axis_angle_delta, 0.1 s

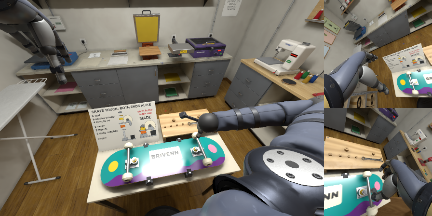R 357 -387 1098, 0 0 -100, 60 -80 0, 40, tips 15 9 116, 15 85 117, 6 44 74, -10 40 66, -21 39 59. L 468 49 1504, 0 0 -100, -100 0 0, 96, tips 15 12 123, 21 -106 124, 4 -106 125, -13 -107 122, -28 -104 102. Base. Camera 123 -38 1629, 64 -33 -70, -46 -89 0

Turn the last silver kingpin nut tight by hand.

right position: 1.1 -0.3 2.2; gripper: 4.0; thumb: 0.0 0.0 0.0; middle: 0.0 0.0 0.0; ring: 0.0 0.0 0.0; little: 0.1 -0.1 0.0
left position: 0.0 0.0 0.0
base: 0.0 0.0 0.0
